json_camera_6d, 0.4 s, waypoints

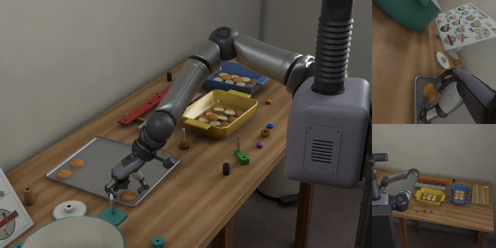R -147 181 1342, 3 87 50, -96 17 -24, 32, tips 13 8 91, 13 70 92, 6 36 63, -8 34 55. Base. Camera 822, -3 -87 -49
{"arm": {"position": [-0.147, 0.181, 1.342], "rotation": [0.289, 0.468, -0.835, -0.957, 0.166, -0.237], "gripper": 0.032, "thumb": [0.013, 0.008, 0.091], "index": [0.013, 0.070, 0.092], "middle": [0.006, 0.036, 0.063], "ring": [-0.008, 0.034, 0.055]}, "base": [0.000, 0.000, 0.000]}

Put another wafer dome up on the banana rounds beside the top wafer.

{"arm": {"position": [-0.146, 0.187, 1.345], "rotation": [0.287, 0.466, -0.837, -0.957, 0.167, -0.236], "gripper": 0.031, "thumb": [0.013, 0.011, 0.091], "index": [0.013, 0.068, 0.092], "middle": [0.006, 0.037, 0.062], "ring": [-0.008, 0.034, 0.054]}, "base": [0.000, 0.000, 0.000]}
